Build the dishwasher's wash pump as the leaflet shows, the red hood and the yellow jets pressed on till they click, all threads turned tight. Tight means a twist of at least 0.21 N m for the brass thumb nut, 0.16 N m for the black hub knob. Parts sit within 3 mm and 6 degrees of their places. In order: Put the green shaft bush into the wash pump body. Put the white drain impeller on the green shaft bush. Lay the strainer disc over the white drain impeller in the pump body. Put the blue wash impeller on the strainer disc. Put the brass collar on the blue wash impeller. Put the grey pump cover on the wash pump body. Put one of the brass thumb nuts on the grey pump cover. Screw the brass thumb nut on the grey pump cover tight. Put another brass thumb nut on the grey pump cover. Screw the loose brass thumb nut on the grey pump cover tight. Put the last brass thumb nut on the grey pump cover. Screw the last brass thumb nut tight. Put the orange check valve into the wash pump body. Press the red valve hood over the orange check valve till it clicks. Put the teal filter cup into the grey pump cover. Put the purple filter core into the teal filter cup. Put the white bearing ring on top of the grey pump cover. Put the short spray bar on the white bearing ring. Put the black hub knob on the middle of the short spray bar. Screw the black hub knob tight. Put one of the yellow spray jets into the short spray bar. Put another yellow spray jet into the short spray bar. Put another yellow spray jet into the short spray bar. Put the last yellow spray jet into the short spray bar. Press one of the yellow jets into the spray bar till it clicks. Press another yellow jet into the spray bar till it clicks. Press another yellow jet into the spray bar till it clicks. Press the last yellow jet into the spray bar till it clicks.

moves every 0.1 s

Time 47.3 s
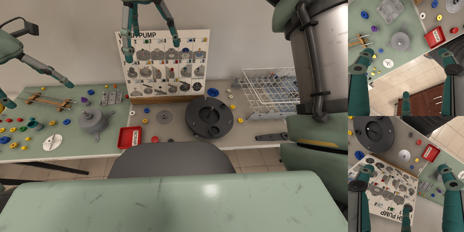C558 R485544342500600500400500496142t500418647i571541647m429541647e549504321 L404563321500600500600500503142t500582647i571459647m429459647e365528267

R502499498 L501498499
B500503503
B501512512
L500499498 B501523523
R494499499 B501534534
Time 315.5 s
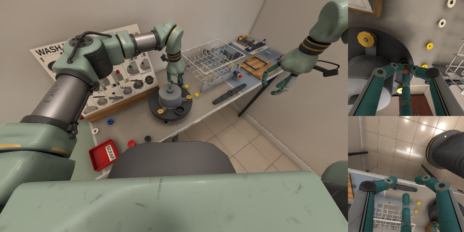C558 R606587344500600501404500473045t500470647i526515646m474515646e638541282 L509612375514599503531492595008t500511646i511494646m489494646e445548330

hold
L498499498
L497499498
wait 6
L499498498
hold
hold
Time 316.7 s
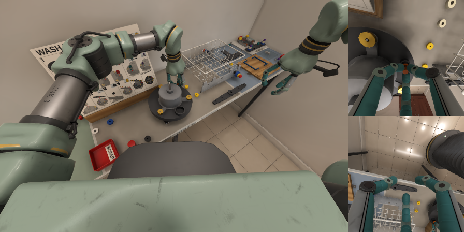C558 R606587344500600501404500473045t500470647i526515646m474515646e638541282 L509612375514599503531492595008t500511646i511494646m489494646e444548330

L500501499499500502500
L501503499499500504500
L501505499t500491496
L500504499
L499504499
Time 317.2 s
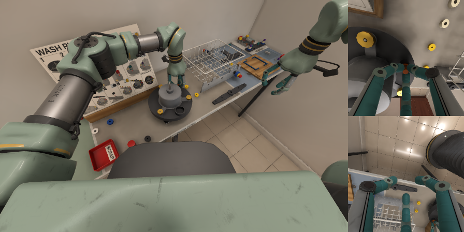C558 R606588344500600501404500473045t500470647i526515646m474515646e638541282 L509614375511599502531494595008t500511646i511494646m489494646e447548330

L498503498
hold
L499502498
hold
hold
L499504498
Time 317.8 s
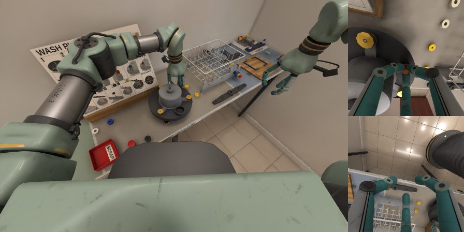C558 R606587344500600501404500473045t500470647i526515646m474515646e638541282 L509614376511599503531494595007t500511646i511494646m489495646e447549330

L499506498
hold
hold
Li487508492m513506493
hold
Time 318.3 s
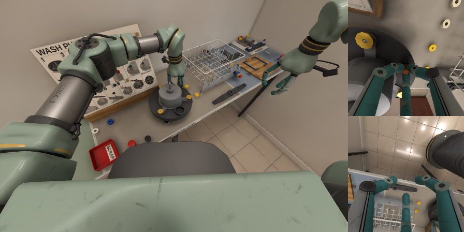C558 R606587345500600501404500473045t500470647i526515646m474515646e638541283 L509615376511599503531494595007t500511646i511494646m489495646e447549330

hold
Lt500493496i490506494m510505495
L499502498500500501500t500497499i496502498m503502498
L500498498499500503500t500501500i501500500m499500500
L500493498498500506500t500502500i502499500m498499500
L500489498498500507500t500503500i503498500m498498500
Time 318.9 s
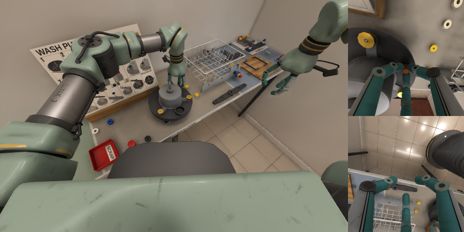C558 R606587344500600501404500473045t500470647i526515646m474515646e639541282 L509614375507600501531496595011t500513647i513493646m488494646e450548330

L500486498498500507500m498499500
L499489497499500505500m499500500
L499494497t500502500i500499500m500499500
Lm500499501
L499499499m499499501
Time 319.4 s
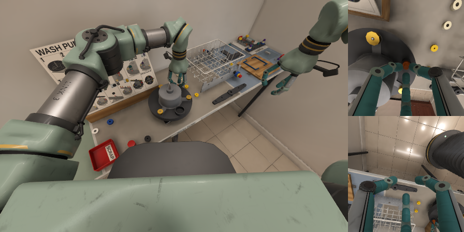C558 R606587344500600501404500473045t500470647i526515646m474515646e638541282 L509611375500600500531500595016t500516647i514492646m486492646e455544330

hold
Lt500495500i497502501m504502500
hold
Lt500494500i496503500m505503500
Lt500495500i495503500m505503500
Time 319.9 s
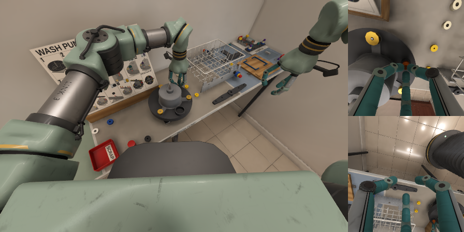C558 R606587344500600501404500473045t500470647i526515646m474515646e638541282 L509611375500600500531500595007t500511647i511494647m490494647e455544330

Lt500495500i495503500m505503500
Lt500495500i495503500m505503500
Li496502499m503501499
L499504498t500495498i494504497m506504497
L499508498t500494497i493504496m507504496
